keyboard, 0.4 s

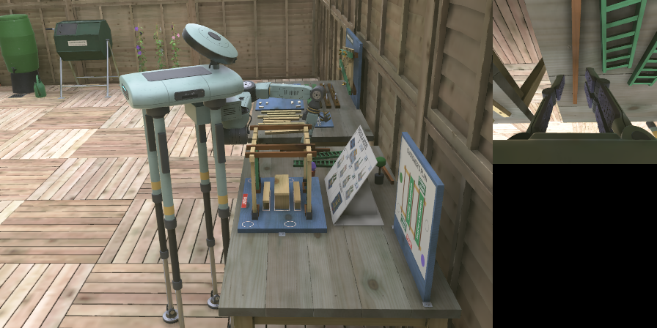R 268 891 2390, -24 97 3, -11 0 -99, 36. Base. Camera 962, -2 39 92, 100 4 0

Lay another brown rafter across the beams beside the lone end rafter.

> f34
